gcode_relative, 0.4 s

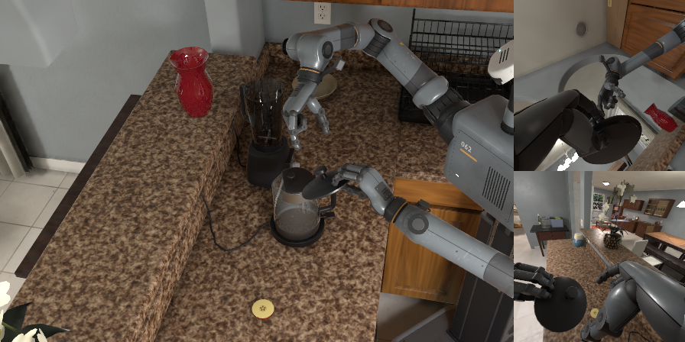R 495 -256 542, -2 49 -87, 100 4 0, 54, tips 17 -2 124, 28 94 125, 6 44 75, -13 40 67. L 486 -121 491, 35 -83 -43, -4 44 -90, 14, tips 17 -31 123, 25 -62 124, 6 -62 125, -14 -57 121. Camera 1142 713 1540, -33 -65 -69, -86 51 -7

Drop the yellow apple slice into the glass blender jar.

T1 G91 G1 X0.0 Y-0.4 Z0.1 A0.0 B0.0 C0.0 S44.0
T1 M100 (thumb) 0.1 7.7 0.1
T1 M100 (index) -1.0 -9.6 0.2
T1 M100 (middle) 0.0 -0.6 -1.1
T1 M100 (ring) -0.2 0.4 -1.0
T2 G91 G1 X0.5 Y6.9 Z1.0 A0.0 B0.0 C0.6 S0.0
